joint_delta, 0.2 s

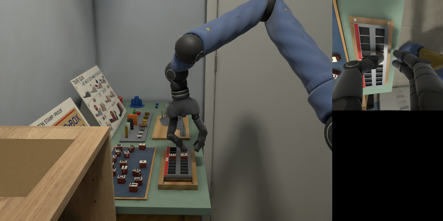R joints 2 131 -3 124 -71 41 -33, 457 -554 81, -16 6 -99, -91 37 17, 22, tips 0 -21 175, 15 23 178, -15 24 178. Torso joints 382. Base. Camera 875 383 523, -32 -90 -29, -94 34 -1

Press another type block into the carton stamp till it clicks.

R494501500500501500496508t500491503i500500500m500499500 B500500500
